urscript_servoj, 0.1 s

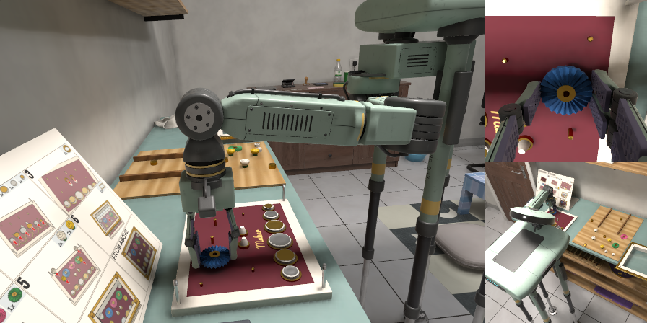R joints -79 97 83 78 -96 -98 90, 685 378 46, 0 0 -100, 100 -1 0, 52. Torso joints 572. Base. Camera 661 844 383, -7 -93 -35, -99 10 -5
servoj([-1.3767, 1.6925, 1.4527, 1.3640, -1.6688, -1.7110, 1.5788])
rq_move(145)
set_torso([0.572])
set_base([0.000, 0.000, 0.0000])

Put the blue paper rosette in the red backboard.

servoj([-1.3781, 1.6840, 1.4563, 1.3672, -1.6612, -1.7054, 1.5780])
rq_move(158)
